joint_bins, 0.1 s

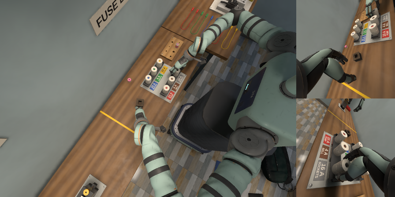R joints 59 54 -62 121 74 -66 42, 418 -67 73, 0 -1 -100, 55 84 -1, 46, tips 13 10 105, 18 68 105, 3 69 106. L joints 67 97 -71 119 107 -42 8, 450 301 151, 0 0 -100, -76 65 0, 46, tips 13 -10 104, 18 -69 105, 4 -69 105. Torso joints 251. Base. Camera 370 397 860, 14 -27 -95, -86 -51 2

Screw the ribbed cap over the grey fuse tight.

133 125 127 112 172 125 62 147 128 128 128 128 128 128 128 128 128 128 128 128 128 128 128 128 146 128 128 128 128 128 128 128 128 128 128 128 128 128
